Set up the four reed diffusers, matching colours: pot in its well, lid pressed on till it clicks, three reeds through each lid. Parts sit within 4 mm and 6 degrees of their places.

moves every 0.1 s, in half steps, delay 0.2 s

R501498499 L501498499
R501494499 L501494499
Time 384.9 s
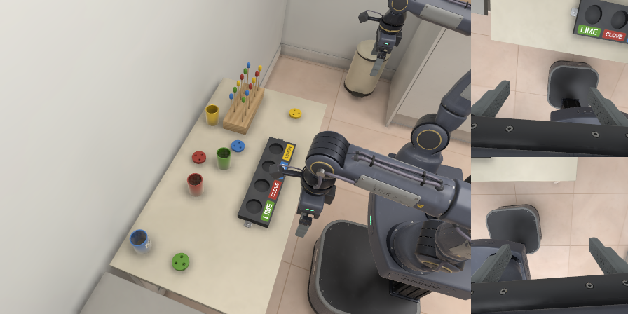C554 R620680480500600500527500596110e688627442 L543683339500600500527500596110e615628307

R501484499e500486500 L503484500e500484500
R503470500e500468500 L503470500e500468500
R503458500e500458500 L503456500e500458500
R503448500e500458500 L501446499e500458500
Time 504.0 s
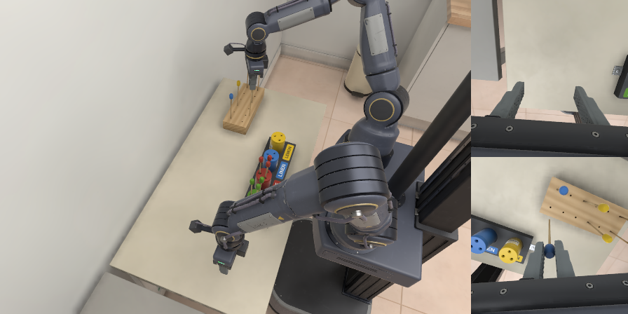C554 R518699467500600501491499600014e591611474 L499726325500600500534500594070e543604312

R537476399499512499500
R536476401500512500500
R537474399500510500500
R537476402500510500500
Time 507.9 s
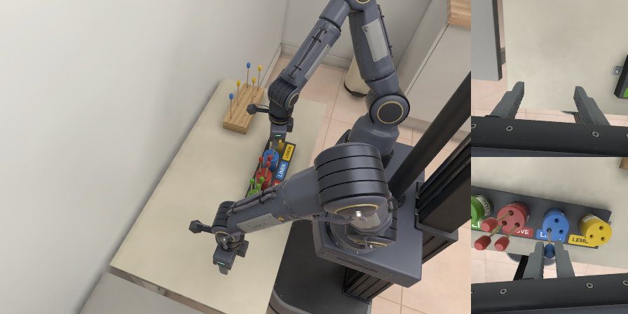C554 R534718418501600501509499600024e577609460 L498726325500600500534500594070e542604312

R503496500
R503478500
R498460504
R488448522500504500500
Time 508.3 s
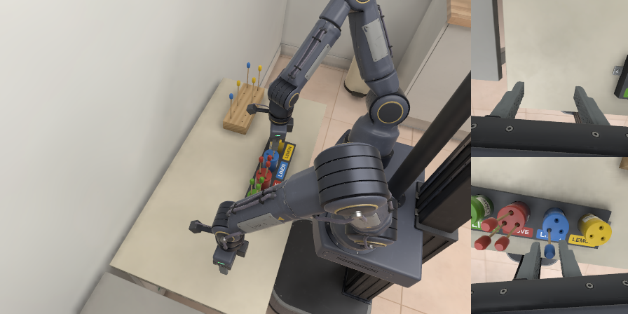C554 R535717418501600501509499600025e578608460 L498726325500600500534500594070e542604312

R476450544500506500500
R460468568500510500500
R449488583500510500500
R446500589500510500500e492522532
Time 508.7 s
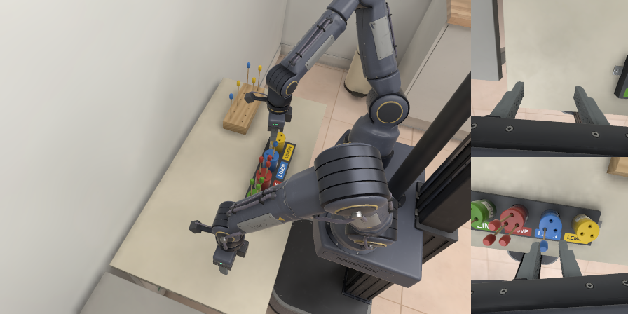C554 R530707425501600501513499599025e584607463 L499726325500600500535500594070e542604312

R445502593500510503500
R446504592501510501500
R446504589501512501500
R446504589500512500500
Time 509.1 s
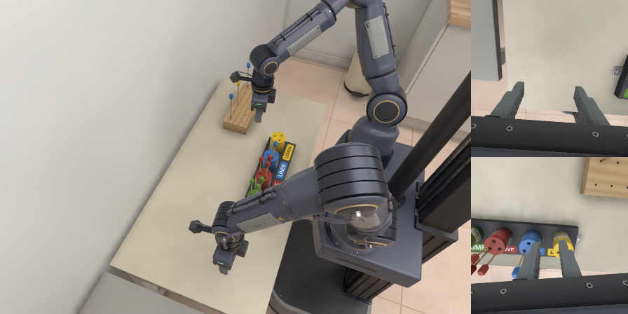C554 R518707444501600500520500598025e582612469 L498726325500600500534500594070e543604312

R445502590499510501500
R446506589500510503500
R448512587501510501500
R457530574501510501500
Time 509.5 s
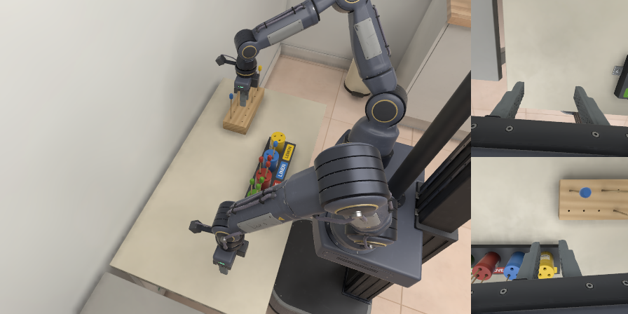C554 R506708464500600499528501596025e576619474 L498726325500600500535500594070e543604312

R469546551501508501500
R484552526e475538518
R496546507501502501500
R503528500
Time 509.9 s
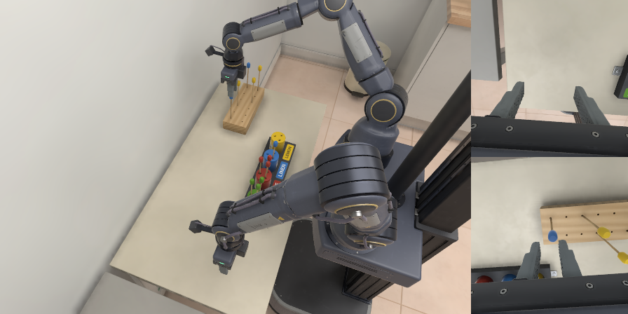C554 R497716478500600500534500594025e569628478 L498726325500600500535500594070e543604312

hold
R501498499500500500500
R501498499
R501500499500500500485
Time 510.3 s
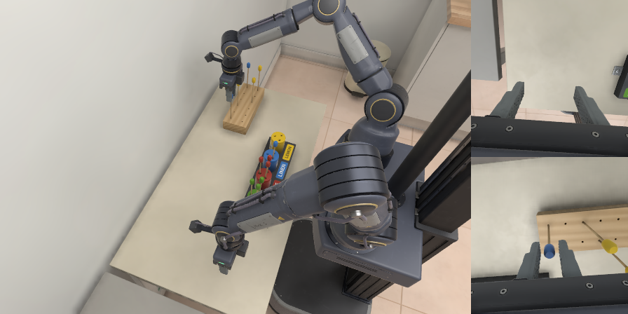C554 R497721478500600500535500594025e568629479 L499726325500600500534500594070e542604312

hold
hold
hold
hold
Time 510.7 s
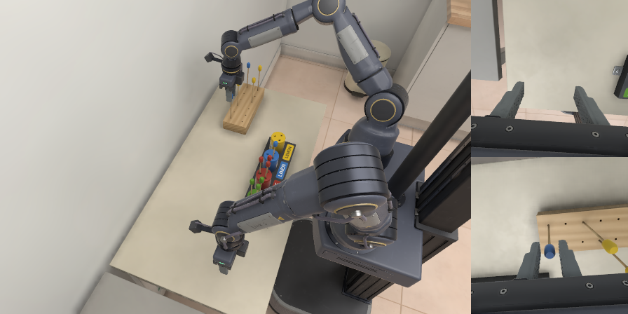C554 R497721478500600500535500594019e568629479 L498726325500600500534500594070e542604312

hold
R503494500
R503478500
R503458500
R504434496
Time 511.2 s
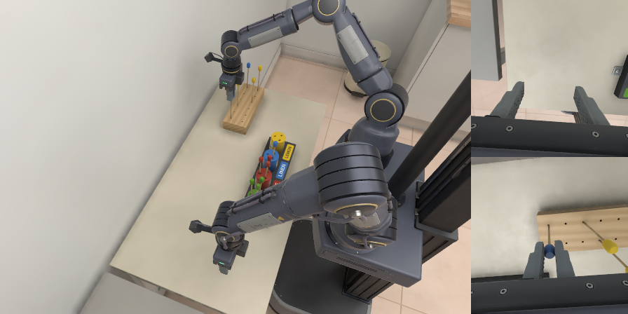C554 R497720478500600500535500594014e569628478 L498726325500600500535500594070e542604312

R510424488
R525428463500498500500
R540442435500496500500
R551456420
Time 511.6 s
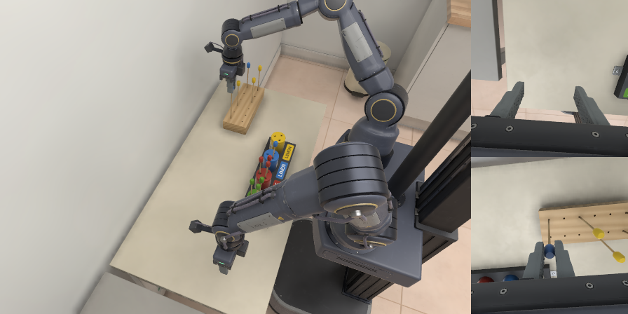C554 R498706476500600500535500594014e574621475 L498726325500600500534500594070e542604312

R555468415499498499500
R554474414499496499500
R554474414e533472480
R555474413499498499500
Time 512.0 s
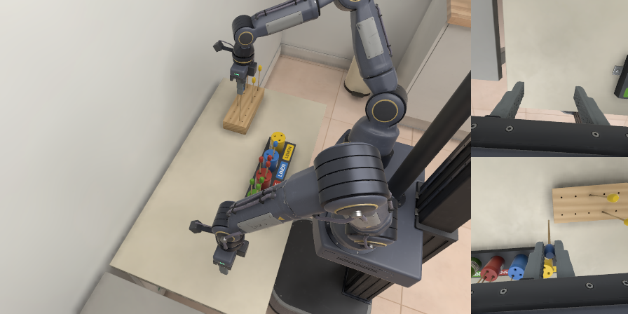C554 R509698459500600500533500595014e583611470 L499726325500600500534500594070e542604312

R555476415499496499500
R555474413
R554476414
R549484421500498500500
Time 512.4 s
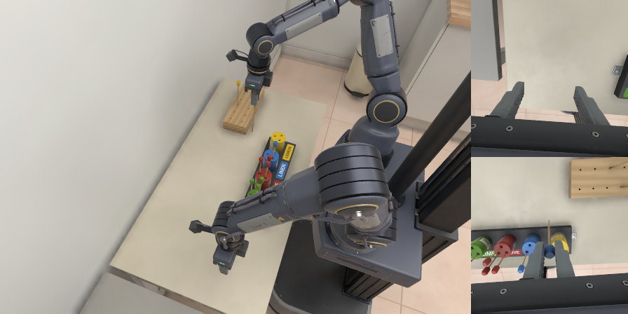C554 R520693440500600500530500595014e590605464 L498726325500600500535500594070e543604312

R542496433499496499500
R527514458
R513524482
R506518497
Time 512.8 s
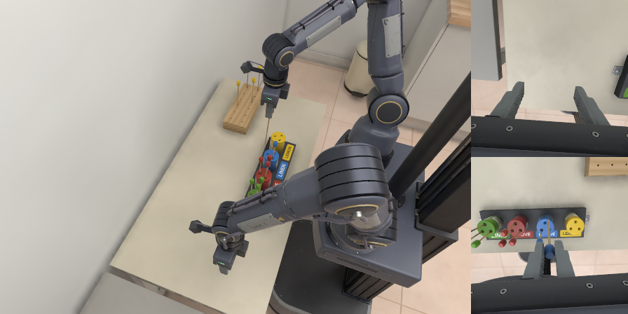C554 R529691425501600500528500596014e592603461 L498726325500600500535500594070e543604312

R503506500
hold
hold
R503508500
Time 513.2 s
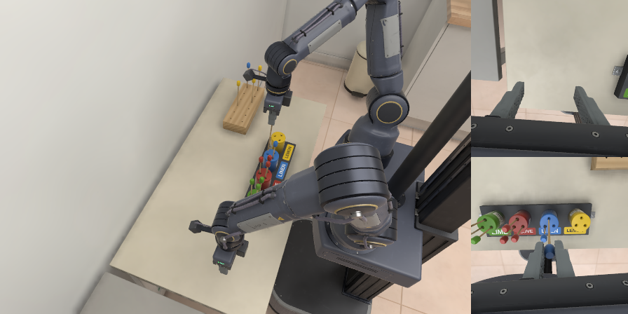C554 R530694424501600500528500596014e591603461 L498726325500600500535500594070e543604312

R503520497503500500500
R503534497
R501546499
R503560500
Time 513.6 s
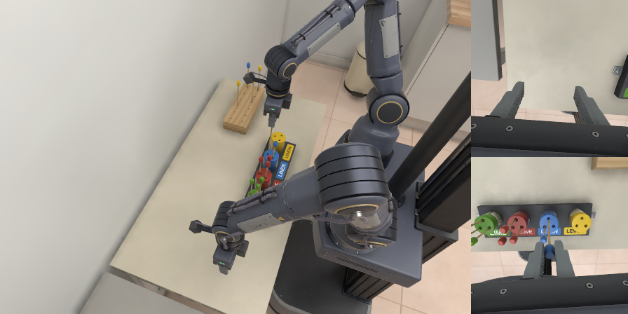C554 R530698423501600501528499596014e589604461 L498726325500600500534500594070e543604312

R503568500
R503562500e460522507
R503552500
R503536500
